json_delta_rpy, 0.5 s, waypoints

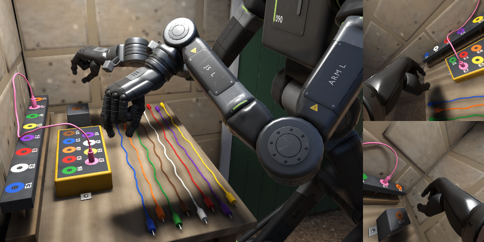R 592 -294 175, 48 -41 -78, 70 -36 62, 11, tips 15 28 124, 15 66 125, 6 43 74, -10 40 66, -21 39 59. L 473 126 174, 17 14 -98, -93 -29 -21, 11, tips 15 -28 124, 15 -66 126, 6 -43 74, -10 -40 66, -21 -39 60. Base. Camera 465 724 460, -18 -90 -41, -98 19 2

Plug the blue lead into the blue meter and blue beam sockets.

{"right": {"position": {"x": -32.7, "y": 1.5, "z": -19.1}, "rotation": {"roll": -18.5, "pitch": 21.5, "yaw": -6.7}, "grip": 0.11, "thumb": {"thumb_x": -0.1, "thumb_y": 0.1, "thumb_z": 0.0}, "index": {"index_x": -0.2, "index_y": -0.3, "index_z": -0.1}, "middle": {"middle_x": -0.5, "middle_y": 0.3, "middle_z": -0.3}, "ring": {"ring_x": 0.0, "ring_y": -0.1, "ring_z": 0.0}, "little": {"little_x": 0.2, "little_y": 0.1, "little_z": 0.0}}, "left": {"position": {"x": -22.6, "y": 40.8, "z": -18.8}, "rotation": {"roll": 19.7, "pitch": 10.4, "yaw": -1.9}, "thumb": {"thumb_x": 0.4, "thumb_y": 0.1, "thumb_z": 0.2}, "index": {"index_x": -0.3, "index_y": -0.1, "index_z": -0.2}, "middle": {"middle_x": -0.1, "middle_y": -0.1, "middle_z": 0.2}, "ring": {"ring_x": -0.1, "ring_y": -0.1, "ring_z": -0.6}, "little": {"little_x": -0.1, "little_y": 0.0, "little_z": 0.3}}, "base": {"forward": -0.1, "left": -0.1, "turn_left": 0.0}}
